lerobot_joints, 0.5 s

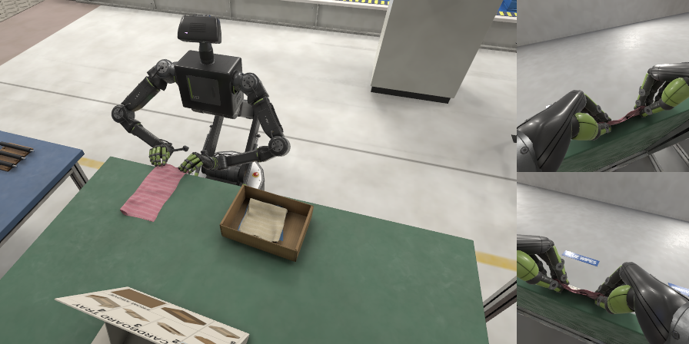R joints 49 40 -97 108 -91 -73 133, 478 -45 4, 88 47 -3, 4 -1 100, 0, tips 14 38 126, 21 51 126, 3 52 126, -14 50 123, -27 49 109. L joints 45 41 -92 108 -93 -69 133, 475 47 -1, 88 -47 -4, -5 -1 -100, 0, tips 15 -39 126, 23 -51 126, 4 -55 127, -12 -55 122, -27 -49 109. Torso joints 245. Base. Camera 1288 680 1014, -64 -22 -73, -31 95 -2
{"right_j1.pos": 49.4, "right_j2.pos": 40.2, "right_j3.pos": -96.8, "right_j4.pos": 107.7, "right_j5.pos": -90.6, "right_j6.pos": -72.6, "right_j7.pos": 132.6, "right_grip.pos": 0, "right_thumb_x.pos": 14.4, "right_thumb_y.pos": 38.3, "right_thumb_z.pos": 125.5, "right_index_x.pos": 21.2, "right_index_y.pos": 51.2, "right_index_z.pos": 125.9, "right_middle_x.pos": 3.1, "right_middle_y.pos": 52.2, "right_middle_z.pos": 126.3, "right_ring_x.pos": -13.6, "right_ring_y.pos": 50.5, "right_ring_z.pos": 122.7, "right_little_x.pos": -27.3, "right_little_y.pos": 49.2, "right_little_z.pos": 109.3, "left_j1.pos": 45.3, "left_j2.pos": 41.1, "left_j3.pos": -92.4, "left_j4.pos": 108.0, "left_j5.pos": -92.8, "left_j6.pos": -69.3, "left_j7.pos": 132.9, "left_grip.pos": 0, "left_thumb_x.pos": 15.4, "left_thumb_y.pos": -39.5, "left_thumb_z.pos": 125.8, "left_index_x.pos": 22.9, "left_index_y.pos": -50.9, "left_index_z.pos": 125.9, "left_middle_x.pos": 4.4, "left_middle_y.pos": -54.9, "left_middle_z.pos": 126.8, "left_ring_x.pos": -12.3, "left_ring_y.pos": -54.7, "left_ring_z.pos": 121.8, "left_little_x.pos": -27.4, "left_little_y.pos": -49.3, "left_little_z.pos": 109.0, "t1.pos": 244.7, "forward.pos": 0.0, "left.pos": 0.0, "turn_left.pos": 0.0}

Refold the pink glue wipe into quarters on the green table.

{"right_j1.pos": 50.8, "right_j2.pos": 42.9, "right_j3.pos": -95.2, "right_j4.pos": 114.4, "right_j5.pos": -83.7, "right_j6.pos": -68.7, "right_j7.pos": 129.0, "right_grip.pos": 1, "right_thumb_x.pos": 16.8, "right_thumb_y.pos": 60.9, "right_thumb_z.pos": 116.7, "right_index_x.pos": 19.4, "right_index_y.pos": 39.0, "right_index_z.pos": 121.2, "right_middle_x.pos": 4.1, "right_middle_y.pos": 44.6, "right_middle_z.pos": 122.5, "right_ring_x.pos": -12.5, "right_ring_y.pos": 46.0, "right_ring_z.pos": 120.7, "right_little_x.pos": -27.3, "right_little_y.pos": 49.2, "right_little_z.pos": 109.3, "left_j1.pos": 47.4, "left_j2.pos": 43.3, "left_j3.pos": -92.0, "left_j4.pos": 114.4, "left_j5.pos": -85.2, "left_j6.pos": -66.7, "left_j7.pos": 128.5, "left_grip.pos": 0, "left_thumb_x.pos": 16.7, "left_thumb_y.pos": -62.1, "left_thumb_z.pos": 117.6, "left_index_x.pos": 20.1, "left_index_y.pos": -38.3, "left_index_z.pos": 120.9, "left_middle_x.pos": 4.8, "left_middle_y.pos": -46.7, "left_middle_z.pos": 122.7, "left_ring_x.pos": -12.1, "left_ring_y.pos": -52.6, "left_ring_z.pos": 120.7, "left_little_x.pos": -27.7, "left_little_y.pos": -49.0, "left_little_z.pos": 108.7, "t1.pos": 244.7, "forward.pos": 0.1, "left.pos": 0.0, "turn_left.pos": 0.0}
